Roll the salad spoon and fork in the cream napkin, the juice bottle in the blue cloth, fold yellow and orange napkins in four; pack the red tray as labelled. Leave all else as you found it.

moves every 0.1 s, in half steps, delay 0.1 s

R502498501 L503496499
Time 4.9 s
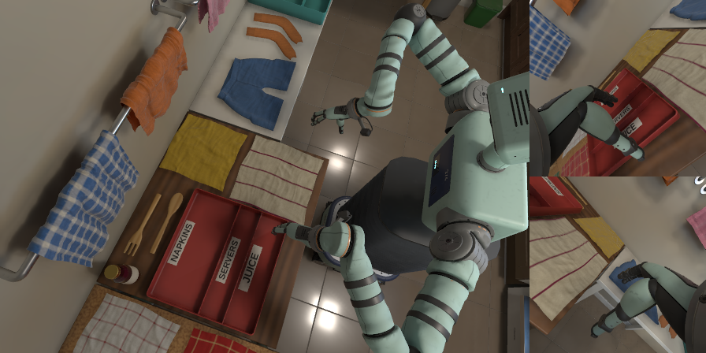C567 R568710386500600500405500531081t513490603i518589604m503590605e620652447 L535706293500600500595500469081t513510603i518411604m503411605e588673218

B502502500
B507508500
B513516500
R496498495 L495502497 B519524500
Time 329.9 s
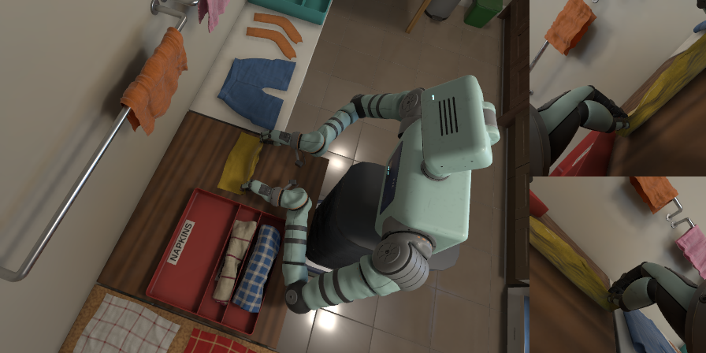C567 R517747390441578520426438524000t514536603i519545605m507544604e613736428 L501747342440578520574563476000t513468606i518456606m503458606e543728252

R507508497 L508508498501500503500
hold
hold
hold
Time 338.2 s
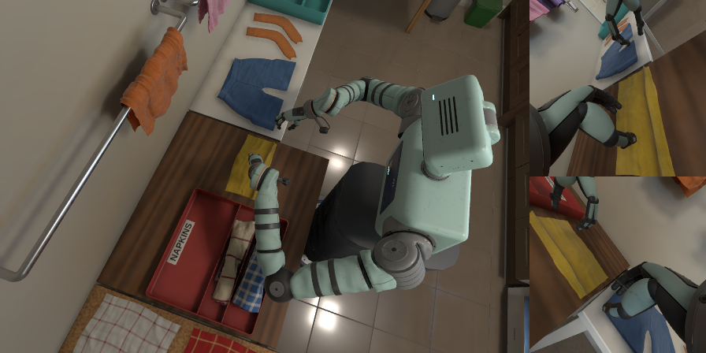C567 R535732397482598501402482505025t513520604i518558606m503558606e615725440 L508735355494600501518503402048t513491604i518431605m504430605e527708260

L497514529498530496500
L499516531499532497500
L498520528498532499500
L499522523497532498500
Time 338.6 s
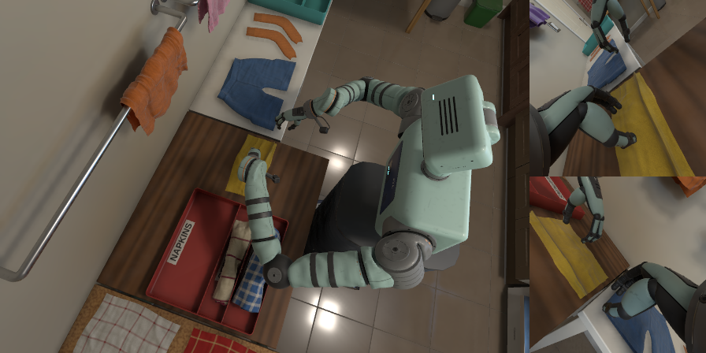C567 R535732397482598501402482505025t513520604i518558606m503558606e615725440 L507739362497600501494501400048t513491604i518431605m504430605e526708268

L498522518498530496500
L501520510499524497500
L501518506498516499500
L502520501499510502500
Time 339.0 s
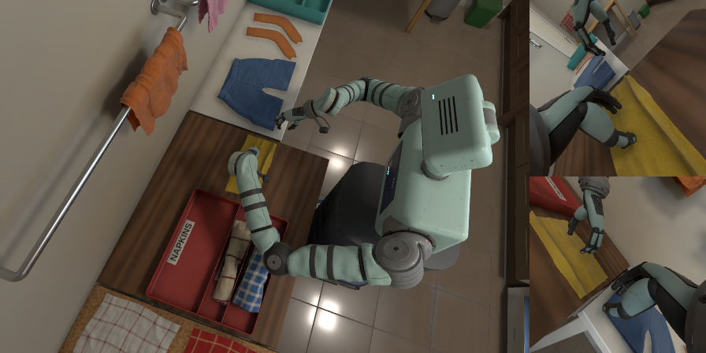C567 R535732397482598501402482505025t513520604i518558606m503558606e615725440 L507744365500600500475500403048t513491604i518431605m504430605e526708276

L500522500
L500522500500502500500
L501520498500504500500
L501512498500502500500
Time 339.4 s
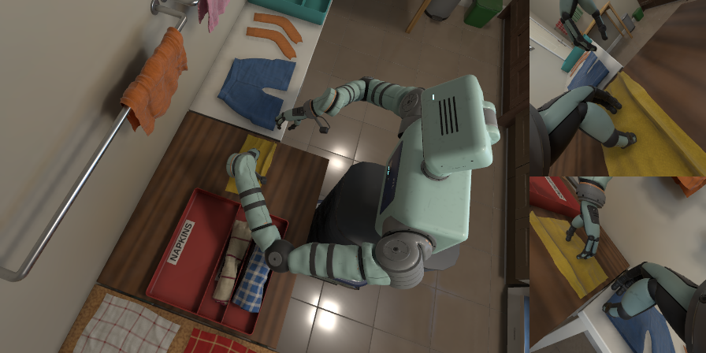C567 R535732397482598501402482505025t513520604i518558606m503558606e615725440 L506750366500600499469499405048t513491604i518431605m504430605e527710279

hold
hold
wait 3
L502498497
L502500497
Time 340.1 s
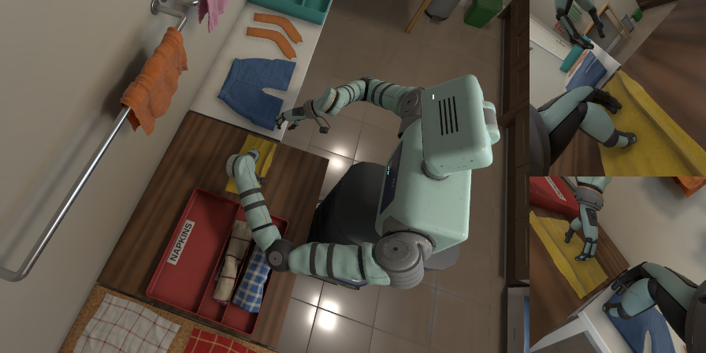C567 R535732397482598501402482505025t513520604i518558606m503558606e615725440 L506751366500600499469499405048t513491604i518431605m504430605e528711279

L501502498
hold
L501502498
hold
L501504498i500499500
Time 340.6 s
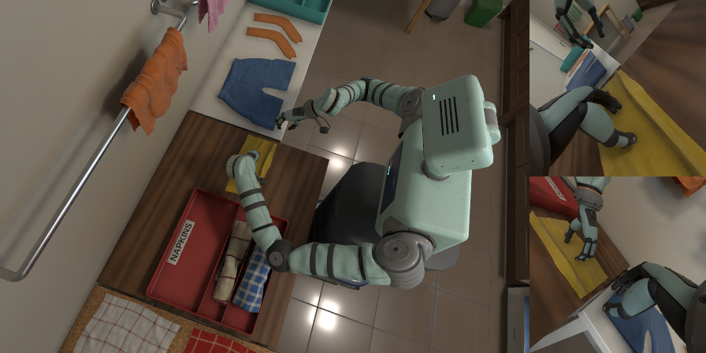C567 R535732397482598501402482505025t513520604i518558606m503558606e615725440 L506752366500600499469499405047t513491604i518431605m504431605e528711279

hold
Lm500499501
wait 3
Li500498500m499498501
hold
hold
Lt500494500i500505500m500504500
hold
Lm500505500
Lt500496500i500505500m500505500
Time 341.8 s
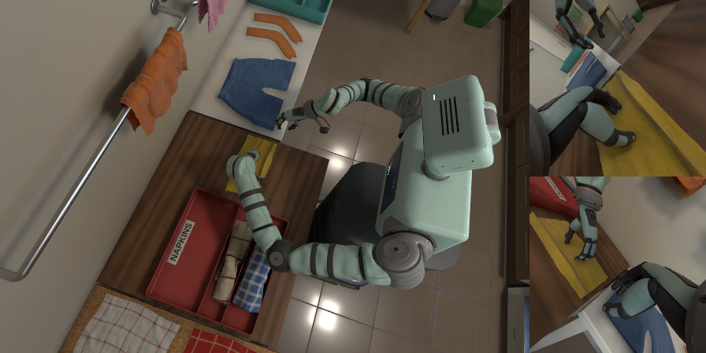C567 R535732397482598501402482505025t513520604i518558606m503558606e615725440 L507752366500600500469500405045t513489604i518432605m503432605e528712279

Lt500496500i500505500
Lt500496500m500504500
Lt500496500i500504500m500504500
Lt500496500i500504500m500504500
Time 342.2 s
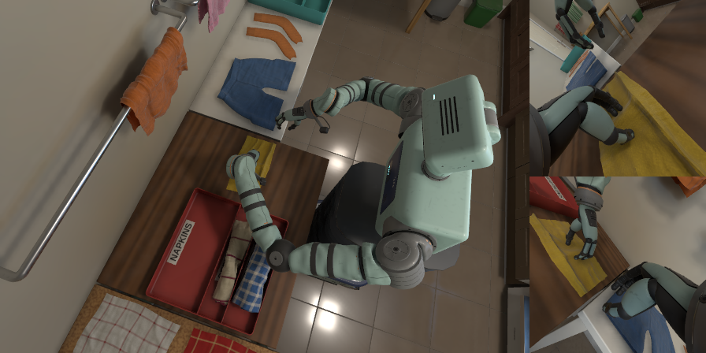C567 R535732397482598501402482505025t513520604i518558606m503558606e615725440 L507752366500600500469500405036t513485604i518436605m503437605e528711279

Lt500496500i500504500m500504500
Lt500496500i500504500m500504500
Lt500496500i500504500m500504500
L502506497t500496500i500504500m500504500
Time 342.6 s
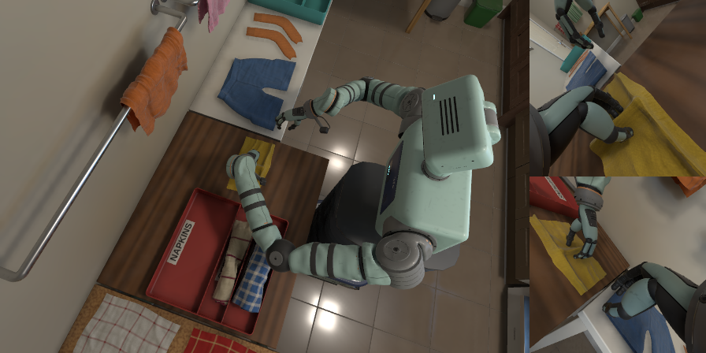C567 R535732397482598501402482505025t513520604i518558606m503558606e615725440 L506752366500600499469499405028t513481604i518439605m503441605e528711279

Lt500495500i500504500m500504500
L502504497i500504500m500504500
Lt500495500i500504500m500504500
Lt501495500i500504500m500504500
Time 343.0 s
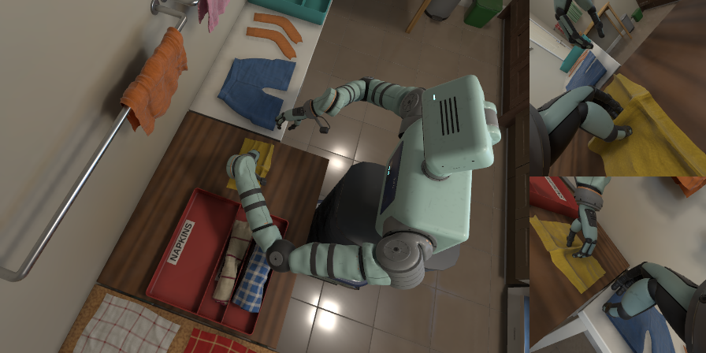C567 R535732397482598501402482505025t513520604i518558606m503558606e615725440 L507752366500600499469499405021t512478605i518444605m503446605e528711279

Lt501495499i500504500m500504500
L501504498t500494499i500504500m500504500
Li500504500m500504500
Lt500496500i500504500m500504500
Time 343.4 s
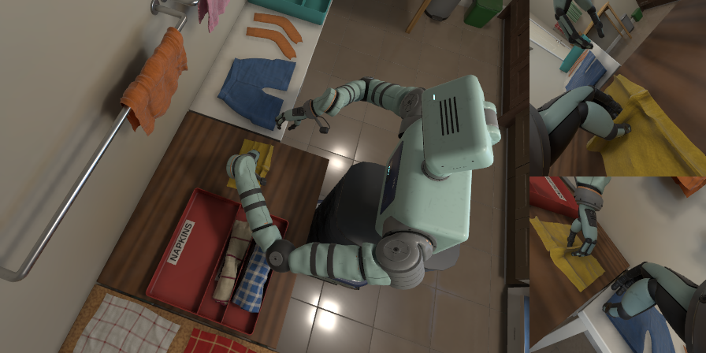C567 R535732397482598501402482505025t513520604i518558606m503558606e615725440 L507752366500600499469499405012t513474604i517448605m503450605e528711279

Lt500497500i500504500m500504500
Lt500497500i500503500m500504500
Lt500496500i500504500m500504500
Lt500496500m500505500
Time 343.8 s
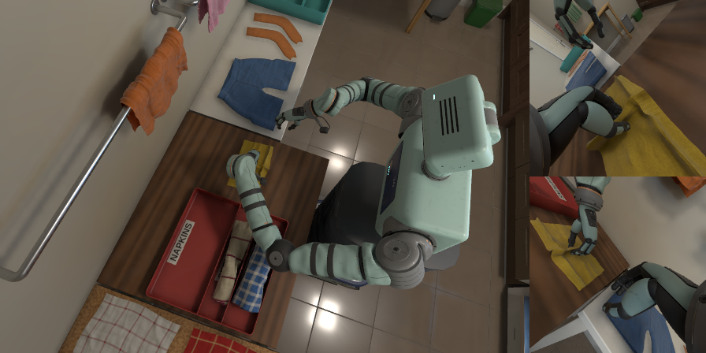C567 R535732397482598501402482505025t513520604i518558606m503558606e615725440 L507752366500600499469499405005t512471604i517453605m503454605e528711279

Lt500495500i500504500m500505500
L499506497t500499500i500505500m500503500
Lm500500499
L501506496i500506498
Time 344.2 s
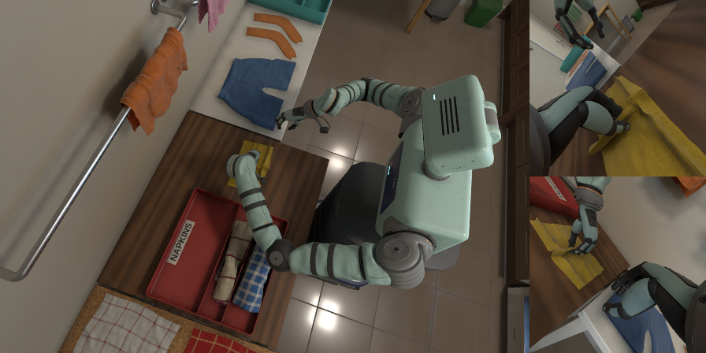C567 R535732397482598501402482505025t513520604i518558606m503558606e615725440 L507751366499600499469499405002t512471605i518455606m503457606e528711279

Lt502481494i499509496m501506497
Lt504468486i498517491m501511495
L501504496t506459476i498523485m501515492
Li498524486
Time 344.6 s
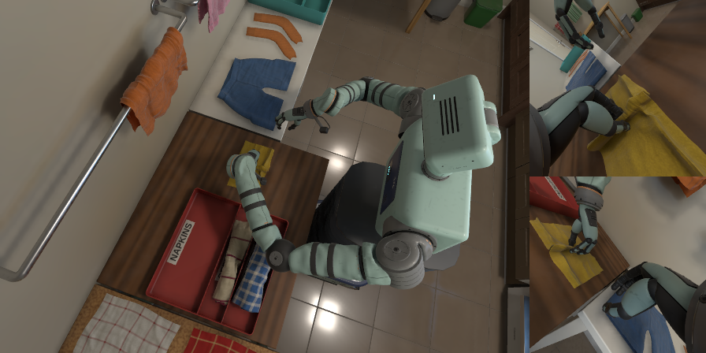C567 R535732397482598501402482505025t513520604i518558606m503558606e615725440 L507751366499600499469499405000t512470605i517458605m504457605e528711279

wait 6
L501506498
hold
L502504497
hold
hold
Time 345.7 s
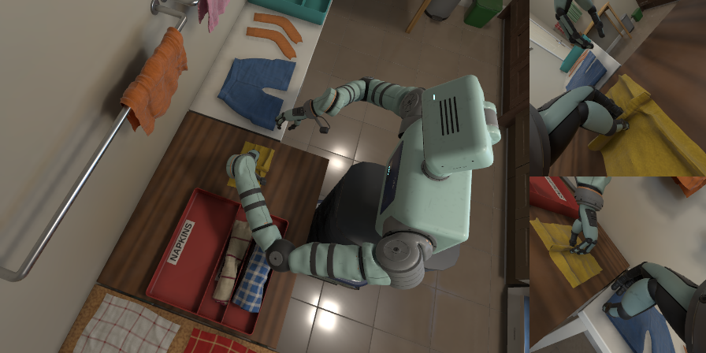C567 R535732397482598501402482505025t513520604i518558606m503558606e615725440 L506751366499600499469499405000t512469605i517457605m504457605e528711279

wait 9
L501492498
L502484497
L502478497
L502474497
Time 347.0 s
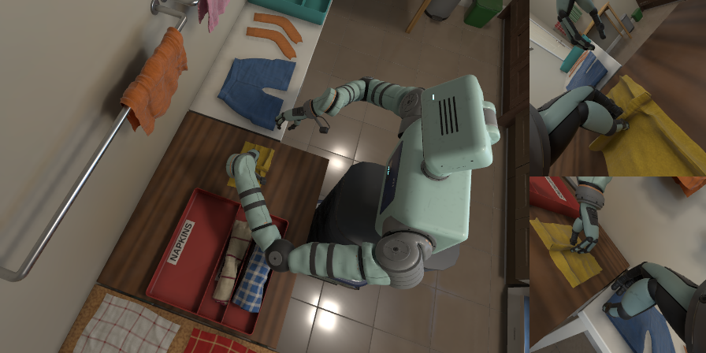C567 R535732397482598501402482505025t513520604i518558606m503558606e615725440 L506750366500600499469499405000t512469605i517457605m504457606e527711279

L501472496
L501470496501500498500
L501468498
L501466498
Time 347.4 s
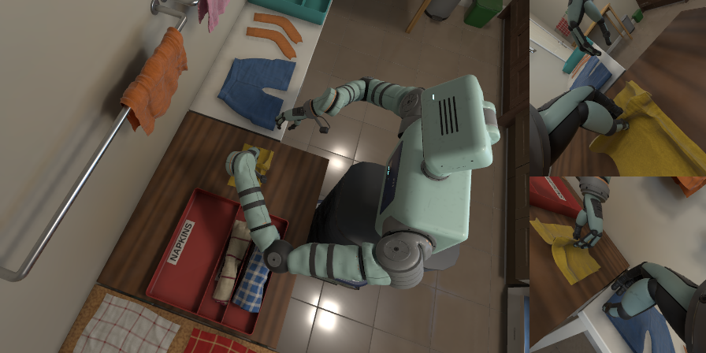C567 R535732397482598501402482505025t513520604i518558606m503558606e615725441 L506745365500600499469499405000t512469605i517457605m504457606e526708278

L501464496
L501462496
L501460496
L499458497
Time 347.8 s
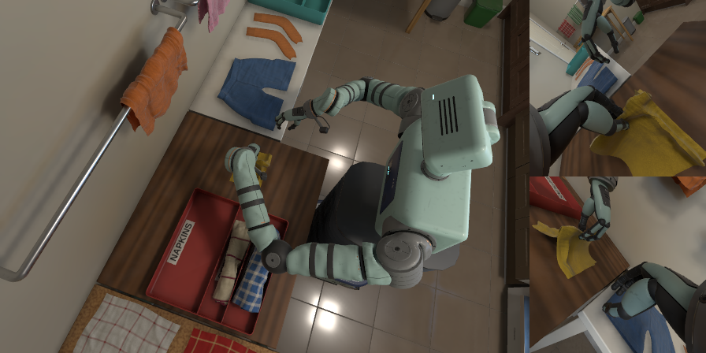C567 R535732397482598501402482505025t513520604i518558606m503558606e615725441 L506737365500600499469499405000t512469605i517457605m504457606e524704278

L499458497
L499458494
L497458493
L498460492
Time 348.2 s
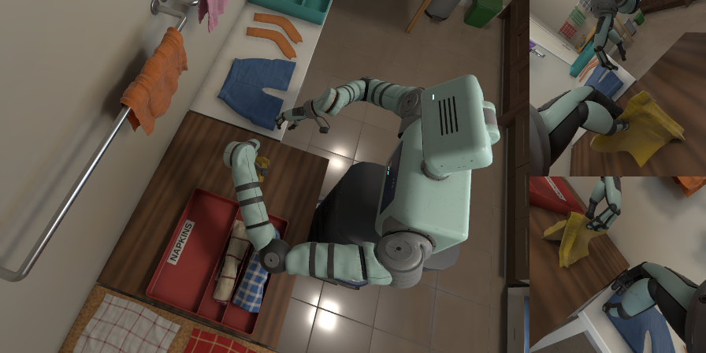C567 R535732397482598501402482505025t513520604i518558606m503558606e615725441 L506729365500600499469499405000t512469605i517457605m504457606e522699277

L496464488
L492464483
L488464478
L484466473
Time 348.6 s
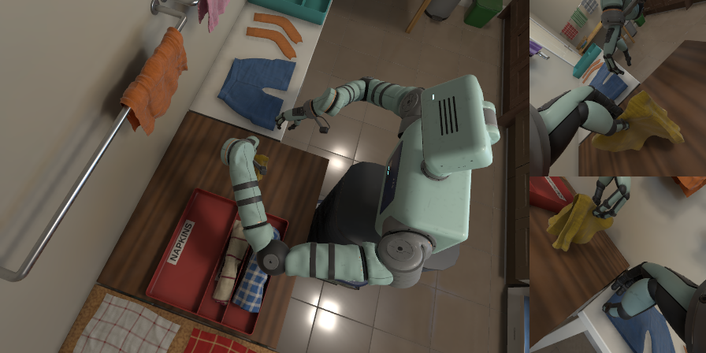C567 R535732397482598501402482505025t513520604i518558606m503558606e615725441 L504720362500600499469500405000t512469605i517457605m504457606e520694276

L484468470
L484470470
L490480482
hold
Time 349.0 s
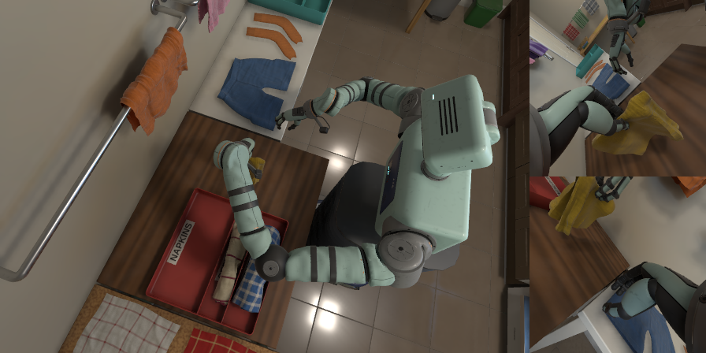C567 R535732397482598501402482505025t513520604i518558606m503558606e615725441 L500714356500600500469500405000t512469605i517457605m504457606e519690272

L501496498
hold
hold
hold
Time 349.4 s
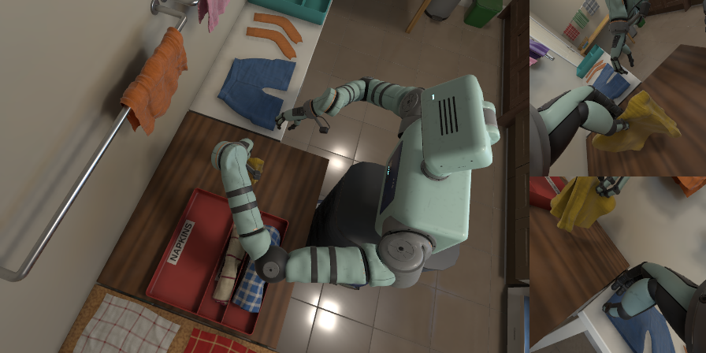C567 R535732397482598501402482505025t513520604i518558606m503558606e615725440 L500713356500600499469499405000t512469605i517457605m504457606e519689271

hold
hold
hold
hold
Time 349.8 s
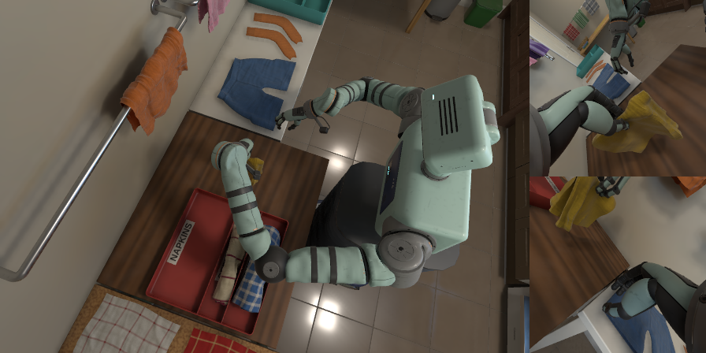C567 R535732397482598501402482505025t513520604i518558606m503558606e615725441 L500713356500600499469499405000t512469605i517457605m504457606e519690271

hold
hold
hold
hold
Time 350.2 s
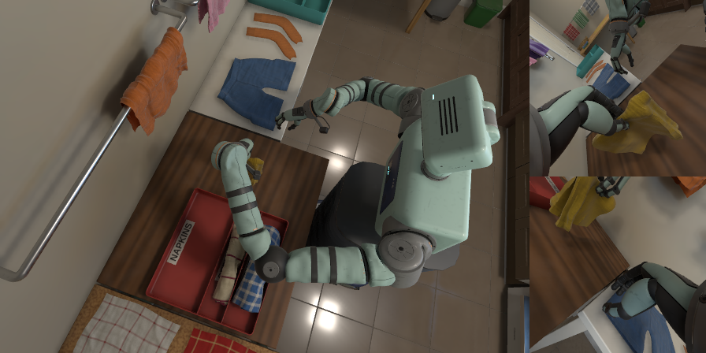C567 R535732397482598501402482505025t513520604i518558606m503558606e615725440 L500713356500600499469499405000t512469605i517457605m504457606e519690271

hold
hold
hold
hold
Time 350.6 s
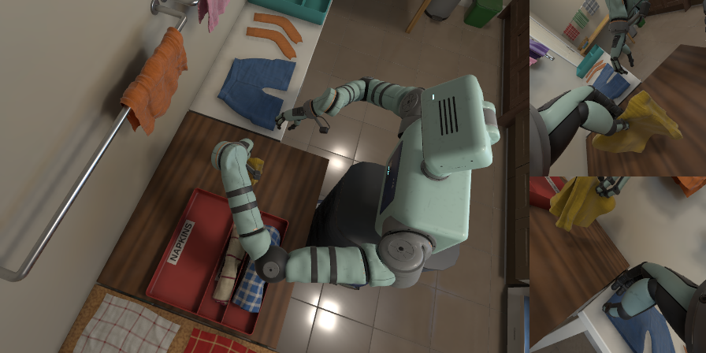C567 R535732397482598501402482505025t513520604i518558606m503558606e615725440 L500713356500600499469499405000t512469605i517457605m504457606e519690271

B500503500
B502514500
B505528500
B507541500
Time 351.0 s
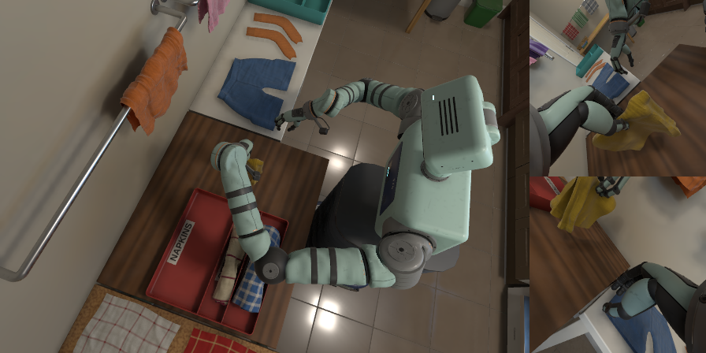C567 R534732395482598500402482506025t513520604i518558606m503558606e614725438 L499713353500600499469499405000t512469605i517457605m504457606e518690269

B508550500
B508553499
L504496501502500501500 B508550499
B507542500
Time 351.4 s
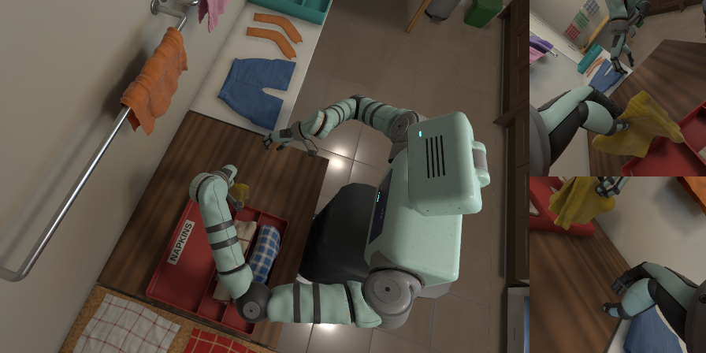C567 R522732373483598501402483506025t513520604i518558606m503558606e604725419 L487713331501600500469500405000t512469605i517457605m504457606e509690250

L507496507 B504530500
B502515500
B506503500
B518499500
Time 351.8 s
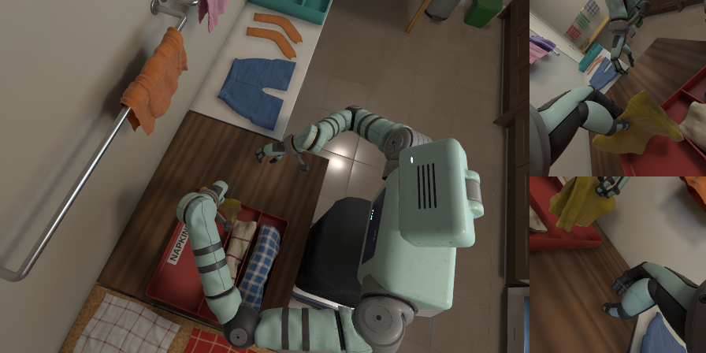C567 R518731363482598501402482506025t513520604i518558606m503558606e599725407 L483713321500600501469501405000t512469605i517457605m504457606e502690238

B532499500
B540500500
B540500501
B533500501
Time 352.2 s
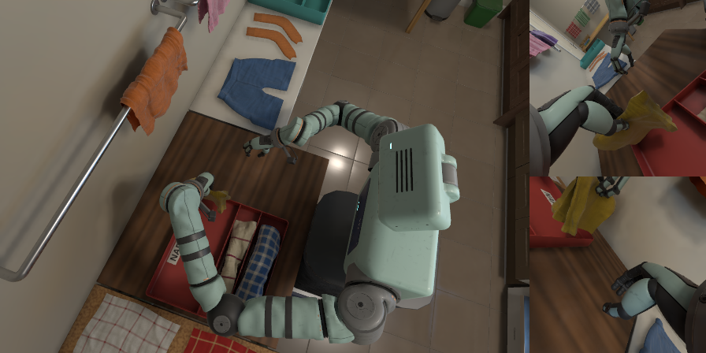C567 R504732369483598501402483506025t513520604i518558606m503558606e587725411 L469714328500600500469500405000t512469605i517457605m504457606e491690242

B519500500
hold
L518488495
hold
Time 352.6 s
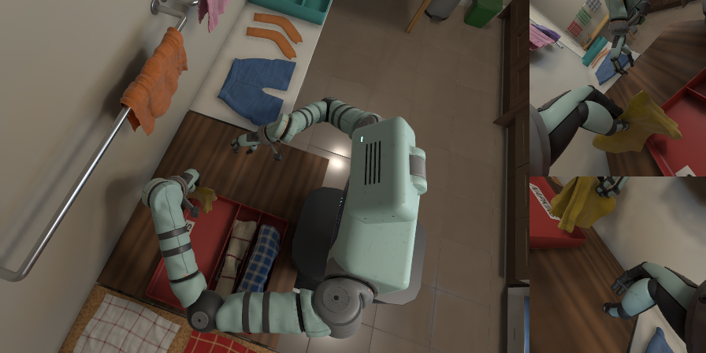C567 R498732371482598501402482505025t513520604i518558606m503558606e578725414 L463713329500600500469500405000t512469605i517457605m504457606e482690244

hold
hold
hold
hold
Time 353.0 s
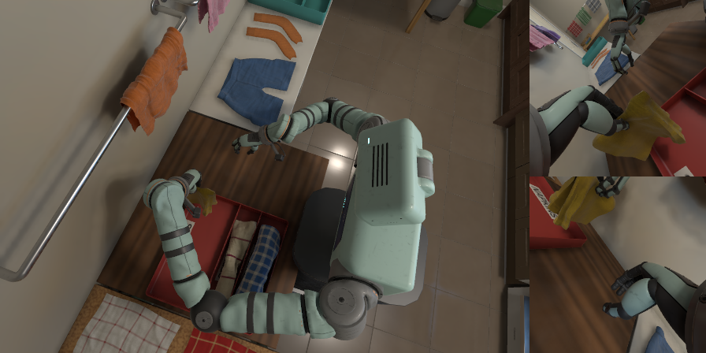C567 R497732371483598501402483506025t513520604i518558606m503558606e578725414 L462713329500600500469500405000t512469605i517457605m504457606e482690245

hold
hold
hold
hold
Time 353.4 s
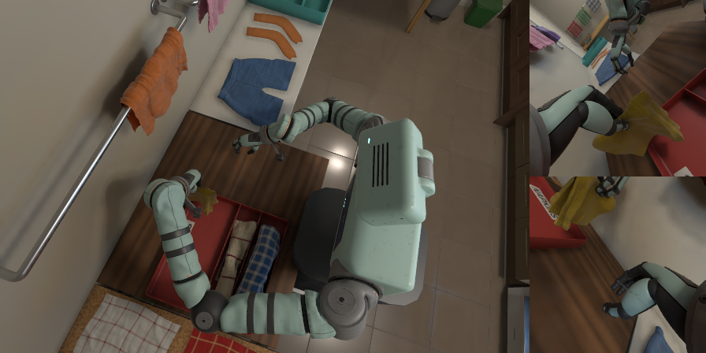C567 R498732370482598501402482506025t513520604i518558606m503558606e578725414 L463713329500600500469500405000t512469605i517457605m504457606e482690244

hold
hold
L507492476497500501500
L506490454494500501500
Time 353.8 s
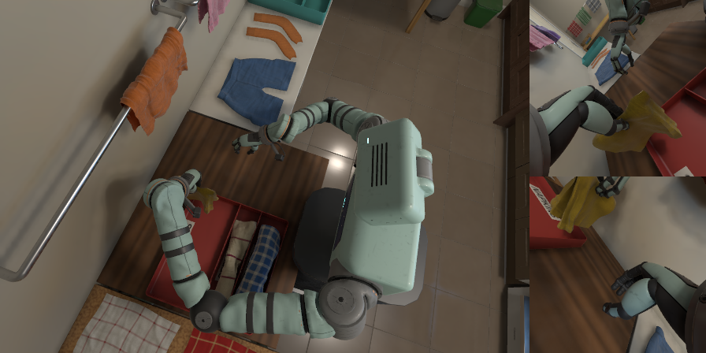C567 R498732371482598501402482506025t513520604i518558606m503558606e578725414 L463713328500600500469500405000t512469605i517457605m504457606e482690244

L505492446494500501500
L503492445493500503500
L501492443493500503500
L500494445494500501500
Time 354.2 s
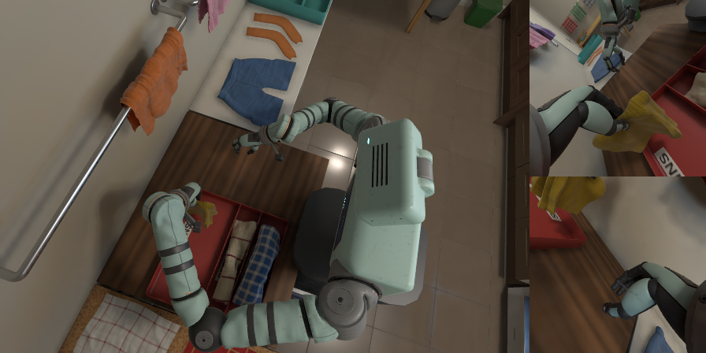C567 R498732370482598501402482506025t513520604i518558606m503558606e578725414 L463712316498600495469495405000t512469605i517457605m504457606e483688235

L500494445494500501500
L499496444492500502500
L497498443489500502500
L494498441488500504500
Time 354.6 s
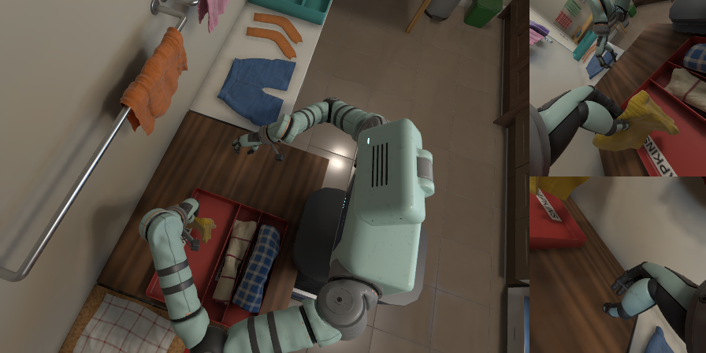C567 R498732370482598501402482506025t513520604i518558606m503558606e578725414 L463711304497599490469489405000t512469605i517457605m504457606e484686225

L493498438488500504500
L494498436486500503500
L494498436486500503500
L493500438487500506500
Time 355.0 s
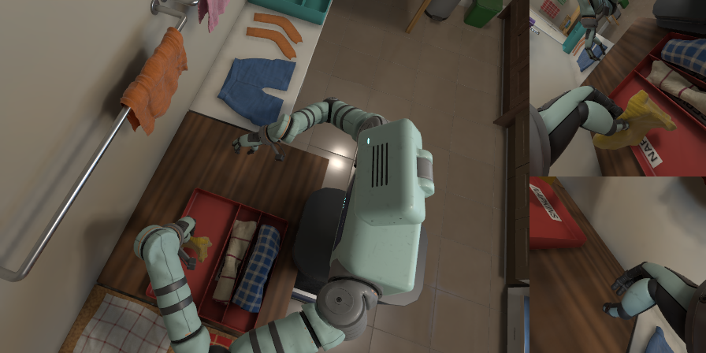C567 R498732370482598501402482506025t513520604i518558606m503558606e578725414 L461712290494598480470479407000t512469605i517457605m504457606e487682217

L491500441488500504500
L491500444486500503500
L491500448486500503500
L493500452488500504500
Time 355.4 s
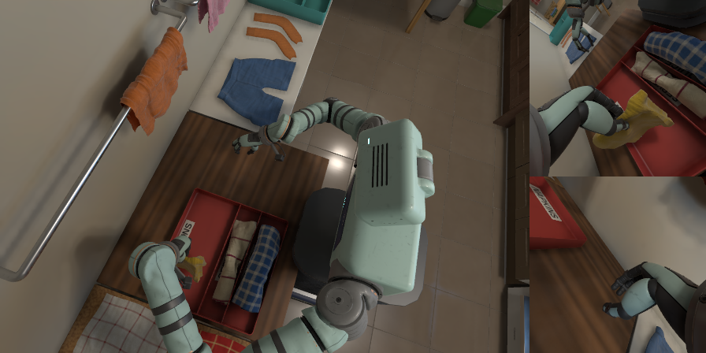C567 R498732370482598501402482506025t513520604i518558606m503558606e578725414 L458712276491595471471469409000t512469605i517457605m504457606e490679209

L492502454487500506500
L491506456487500506500
L490508457486500503500
L492512461486500503500
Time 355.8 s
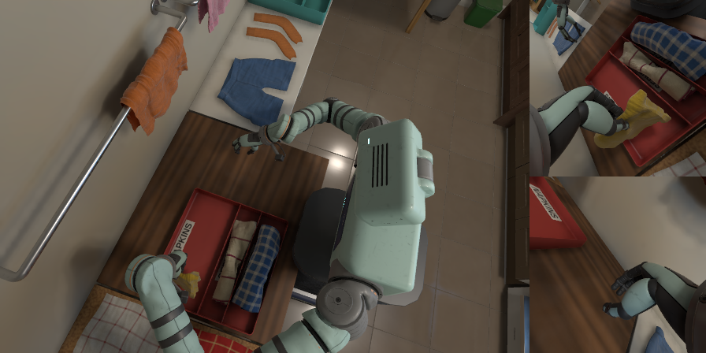C567 R498732370482598501402482506025t513520604i518558606m503558606e578725414 L456714266487592462472460413000t512469605i517457605m504457606e493677205

L495514468487500506500
L495514478487500506500
L499512490488500504500
L501514498491500503500
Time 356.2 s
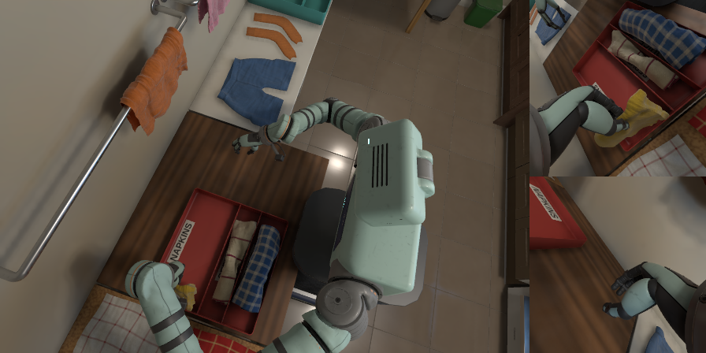C567 R498732370482598501402482506025t513520604i518558606m503558606e578725414 L454717259485587453473451417000t512469605i517457605m504457606e494676203

L503516502493500503500
L504518505493500503500e492518512
L504520508491500503500e492520516
L506518509492500502500
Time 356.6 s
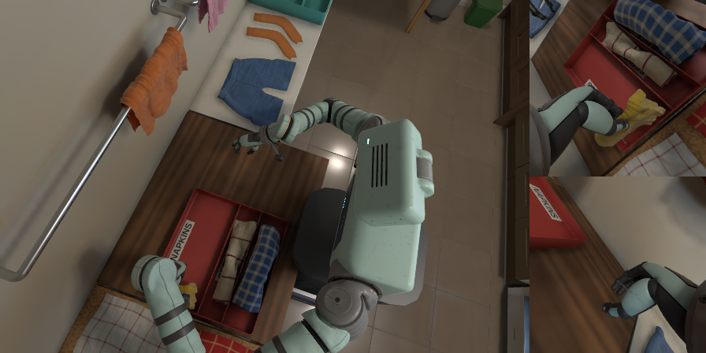C567 R498732370482598501402482506025t513520604i518558606m503558606e578725414 L454721259483584449474446420000t512469605i517457605m504457606e493679204

L506508506496500502500
L503502502
hold
hold
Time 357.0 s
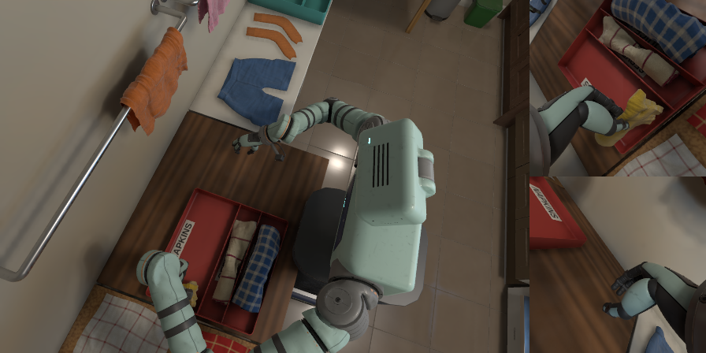C567 R498732370482598501402482506025t513520604i518558606m503558606e579725414 L454724261482582445475443422000t512469605i517457605m504457606e492680206

hold
hold
hold
L503498499
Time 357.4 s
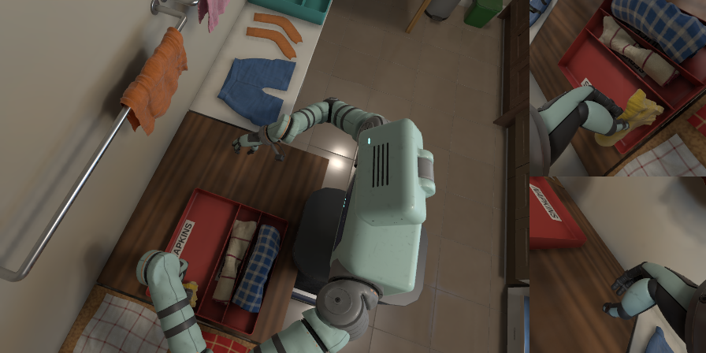C567 R498732370482598501402482506025t513520604i518558606m503558606e579725414 L454724261482582445475443422000t512469605i517457605m504457606e492680206

L503506502497500501500
L503516507494500501500
L503516509493500503500
L505514511493500503500
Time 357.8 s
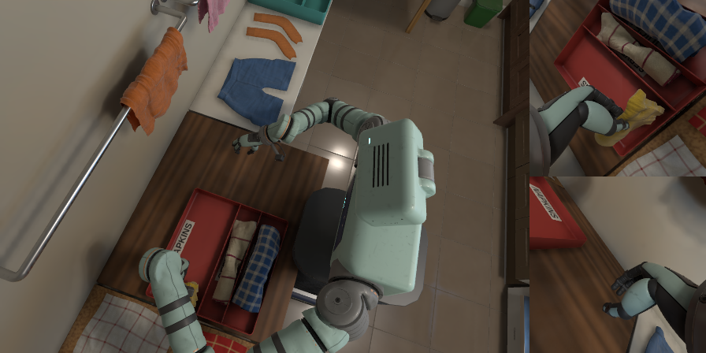C567 R498732370482598501402482506025t513520604i518558606m503558606e579725414 L455727261482580443475440424000t512469605i517457605m504457606e492681207

L506510513493500503500
L508506517493500503500
L508504520494500501500
L510504521494500501500
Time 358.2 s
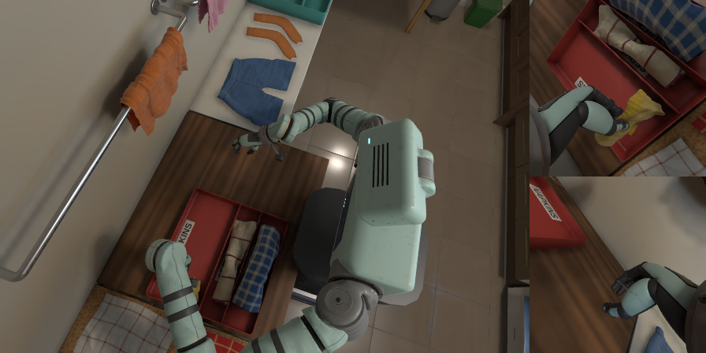C567 R498732370482598501402482506025t513520604i518558606m503558606e579725414 L456729265480577439476436427000t512469605i517457605m504456606e490683210

L508504520493500503500
L508506520
L510508518496500502500
L508508517493500503500
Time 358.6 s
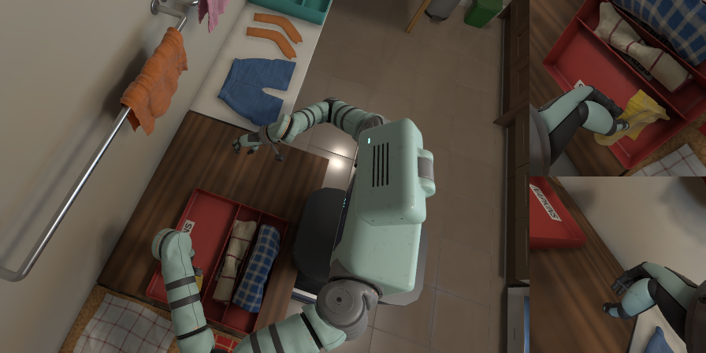C567 R498732370482598501402482506025t513520604i518558606m503558606e579725414 L457731269479574436477433429000t512469605i517457605m504456606e488683215

L506510516493500503500
L506512516493500503500
L507512514493500503500
L507512514494500501500
